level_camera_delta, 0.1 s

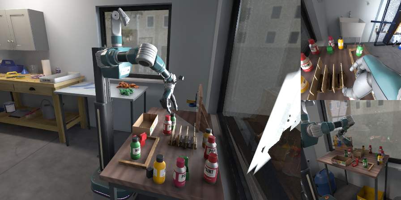R 142 380 972, 36 86 -37, -69 -2 -72, 32, tips 15 14 124, 15 79 125, 6 43 74, -10 40 66, -21 39 60. Base. Camera 560, 0 31 95, 100 -2 0

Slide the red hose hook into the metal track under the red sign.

R469509483502499501499t500500500i500500500m500500500r500500500l500500500 B500500500
